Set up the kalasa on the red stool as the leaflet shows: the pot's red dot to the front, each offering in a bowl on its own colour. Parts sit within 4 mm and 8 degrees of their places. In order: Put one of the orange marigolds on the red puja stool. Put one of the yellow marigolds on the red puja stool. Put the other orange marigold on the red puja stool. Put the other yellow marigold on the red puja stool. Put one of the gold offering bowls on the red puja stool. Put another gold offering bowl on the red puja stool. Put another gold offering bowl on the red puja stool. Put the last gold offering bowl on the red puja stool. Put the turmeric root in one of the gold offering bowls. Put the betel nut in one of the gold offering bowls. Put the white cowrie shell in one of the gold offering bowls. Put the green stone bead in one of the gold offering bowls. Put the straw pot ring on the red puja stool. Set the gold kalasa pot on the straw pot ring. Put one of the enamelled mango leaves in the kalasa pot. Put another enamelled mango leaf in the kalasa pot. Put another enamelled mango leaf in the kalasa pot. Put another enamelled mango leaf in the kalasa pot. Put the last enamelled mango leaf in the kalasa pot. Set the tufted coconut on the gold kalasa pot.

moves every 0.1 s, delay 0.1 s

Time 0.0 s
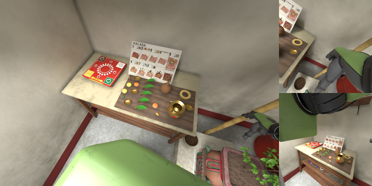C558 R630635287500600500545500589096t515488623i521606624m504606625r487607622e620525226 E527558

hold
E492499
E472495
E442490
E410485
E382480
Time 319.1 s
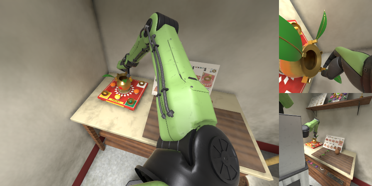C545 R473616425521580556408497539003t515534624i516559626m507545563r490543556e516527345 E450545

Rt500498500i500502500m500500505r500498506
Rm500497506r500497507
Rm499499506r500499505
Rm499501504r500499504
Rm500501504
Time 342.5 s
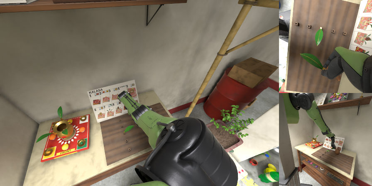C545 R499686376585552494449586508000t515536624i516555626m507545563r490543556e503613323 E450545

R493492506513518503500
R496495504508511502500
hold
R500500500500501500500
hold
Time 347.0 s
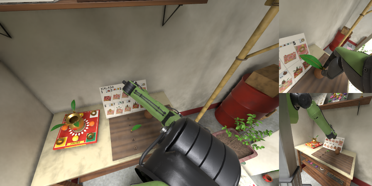C545 R501650384488598514588503548000t515536624i516555626m507545563r490543556e541618317 E450545

B500500563
R499499500 B500500568
B500500573
B500500576
B500500579
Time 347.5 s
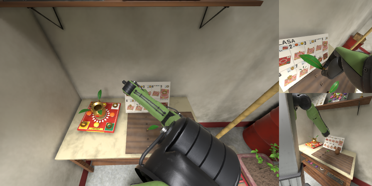C545 R501650384488598514588503548000t515536624i516555626m507545563r490543556e542618317 E450545

B500500580
B500500581
B500500580
B500500578
B500500576
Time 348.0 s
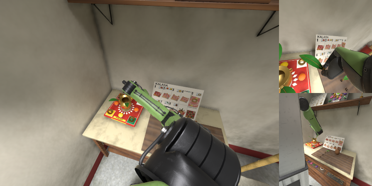C545 R501650384488598514588503548000t515536624i516555626m507545563r490543556e542618317 E450545

B500500572
B500500567
B500500561
B500500555
B500500548
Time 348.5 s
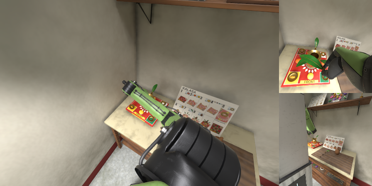C545 R501650384489598514588503548000t515536624i516555626m507545563r490543556e541618317 E450545

R500500500 B500500541
B500500533
B500500525
R501500500 B500500515
B500500506
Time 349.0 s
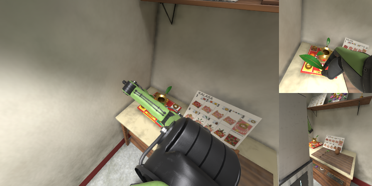C545 R501650385489598514588503548000t515536624i516555626m507545563r490543556e540618318 E450545

hold
hold
R502500504501501500500 B500500500
R505499509502502500500
R511499517504504500500
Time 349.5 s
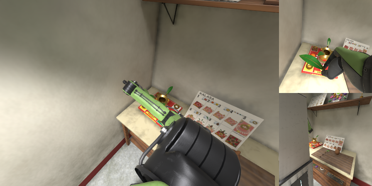C545 R502650386489598516588502547000t515536624i516555626m507545563r490543556e540618318 E450545

R517499525506505500500
R523498532509506501500
R528499536510507501500
R532501538511506501500
R533504537511505501500
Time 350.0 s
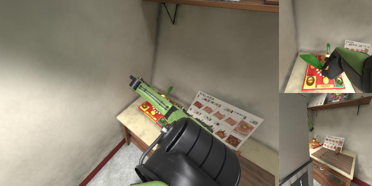C545 R514650403490595530593497537000t515536624i516555626m507545563r490543556e543613322 E450545

R535510533510503501500
R537517529509501501500
R538523523509499502500
R537527518507497502500
R533526513506496502500
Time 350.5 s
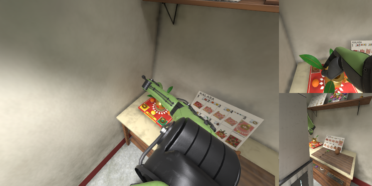C545 R533658420488588546594494534000t515536624i516555626m507545563r490543556e550608324 E450545

R527522509505496502500
R519515505503497501500
R512508502502498500500
R505503500
hold
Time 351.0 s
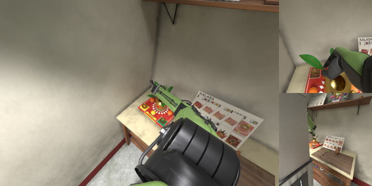C545 R544667424483585550592494539000t515536624i516555626m507545563r490543556e553608323 E450545

hold
hold
R500500500500500500500
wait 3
R500503500
R501507500499501501500
R502509501499502502500
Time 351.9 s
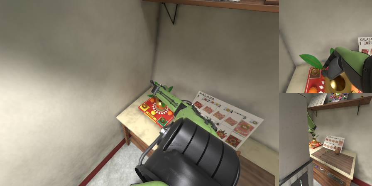C545 R544668424483585550592495540000t515536624i516555626m507545563r490543556e553608323 E450545

R501510501499502502500
R501509500499501502500
R500507500500499501500
R500505499
R501504499500499500500
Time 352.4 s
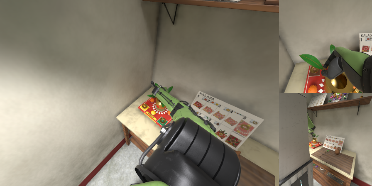C545 R545673424481585549592498538000t515536624i516555626m507545563r490543556e550609323 E450545

hold
hold
hold
R500502500500499500500
R500504500
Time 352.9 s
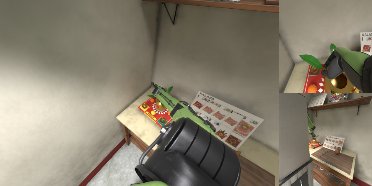C545 R545674424481585549592499539000t515536624i516555626m507545563r490543556e550609323 E450545

R500505500500498500500
R500505500
hold
R500500500500500500500
hold
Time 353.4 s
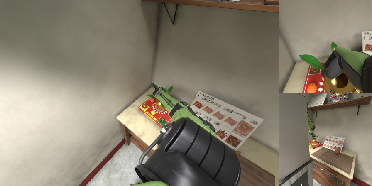C545 R545676424479585548591499541000t515536624i516555626m507545563r490543556e549610323 E450545

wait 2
Rt500506499i501493498
Rt500502499i500498499
Rt500499500i500501500
R500501500t500498500i500502500
Rt500497500i499503500
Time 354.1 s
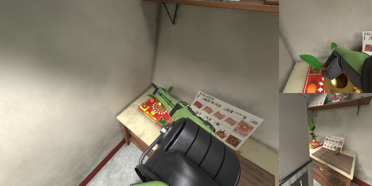C545 R545676424479585548591499541001t515534624i516556626m507545563r490543556e549610323 E450545

Rt500496500i499504500
hold
Rt500499500i499505500m500499505r500499504
Rm500499504r500499505
Rm500499508r500500507
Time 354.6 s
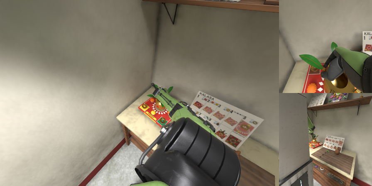C545 R545676424479585548591499541007t515531624i515562626m507544565r490542558e548610323 E450545

Rm499500504r500499506
Rm499501504r500499505
Rm500500502
Rm500500502
Rm500500502
R500499500m500500502
R500494500m500500502
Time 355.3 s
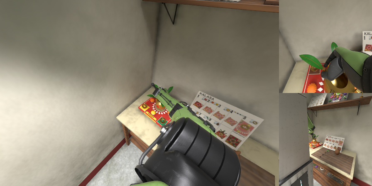C545 R545676424479585548591499541008t515531624i515564626m506544572r490541566e548610323 E450545

R500488499501501498500t500495501i500504500
R503478496502502496500
R509472489502502492500t500496500
R522476475500500486500
R533486461497499482500
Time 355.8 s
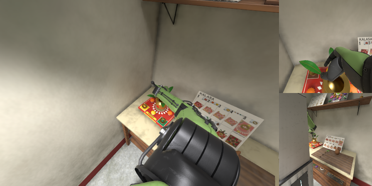C545 R547667422486585550592492539014t515527625i515567626m506544574r490541566e556607322 E450545

R537499454494496481500
R536511452491492482500
R532521452488491484500
R528528452486491487500
R526532452485491490500
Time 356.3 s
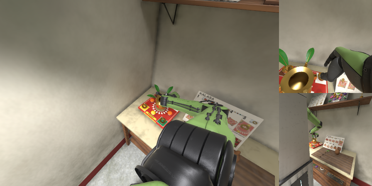C545 R566669398511591539580468551014t515526624i515567626m506544574r490541566e578596313 E450545

R526534452485492492500
R525533452485493493500
R524532452485494494500
R525530450486496495500
R525527449486497496500
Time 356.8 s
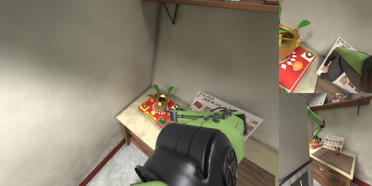C545 R581686370521597515566474570014t515526624i515567626m506544574r490541566e587595302 E450545

R524524447487497497500
R524521445487498497500
R523518444488499498500
R522515443488499498500
R521511445489499499500
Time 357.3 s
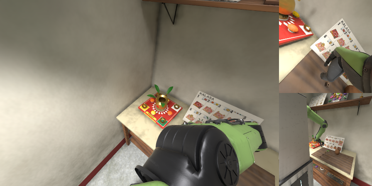C545 R595698340527596492562489578014t515526624i515567626m506544574r490541566e593594290 E450545

R518508451490499499500
R513506465493500499500
R507504478496500500500
R504502489498500500500
R501501496
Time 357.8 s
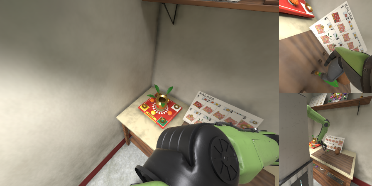C545 R604702318529593478561500579014t515526624i515567626m506544574r490541566e597591281 E450545

hold
hold
hold
R499505499500501500500
R499510499500502500500
R499515499500503500500
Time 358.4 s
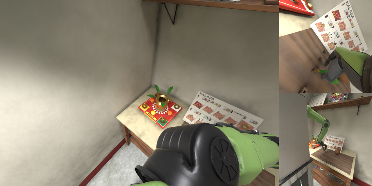C545 R604704316528593477562501579014t515526624i515567626m506544574r490541566e597592279 E450545

R499518499500504500500t500504500i500495500
R499515500500503500500t500505500i500494500
R499510500i500494500
R500505500500501500500t500504500i500493499
Rt500503500i501494500
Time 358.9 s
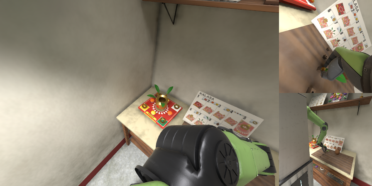C545 R604711316527593475566502575007t515531624i515561626m506544574r490541566e592601276 E450545

Rt500503500i501494500
Rt500504500i500500499
Rt500504500i500501499
Rt500504500
Rt500504500
